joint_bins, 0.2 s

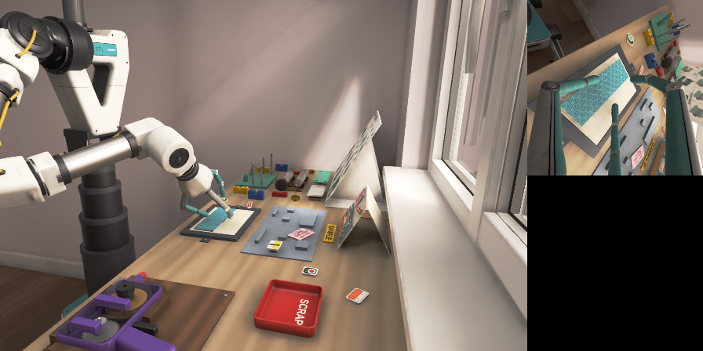R joints 26 45 -51 130 70 -63 25, 400 28 42, -2 71 -70, 82 42 40, 68, tips 0 -41 199, 35 20 200, -35 20 199. Torso joints 333. Base. Camera 871 -795 395, -36 89 -27, 93 38 -1

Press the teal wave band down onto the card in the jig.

137 122 124 122 128 125 108 100 128 128 128 128 128 128 128 128 128 128 128 128 128
